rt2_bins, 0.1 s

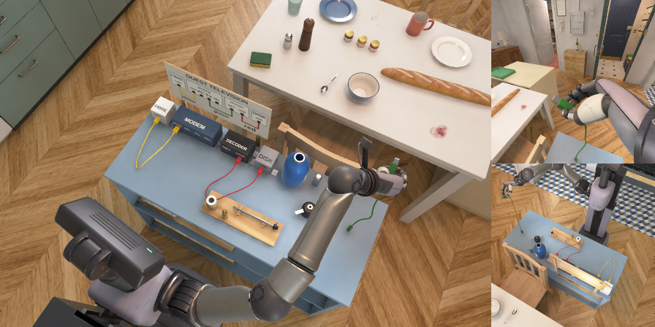R 565 -470 497, 75 -3 -66, -3 -100 0, 11, tips 12 28 104, 21 51 105, 5 52 105, -8 37 47. Base. Camera 54 -313 1352, 38 18 -91, 46 -89 1

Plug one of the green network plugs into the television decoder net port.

0 129 137 139 129 124 128 255 128 126 130 128 130 129 128 129 129 128 128 128 128 128 128
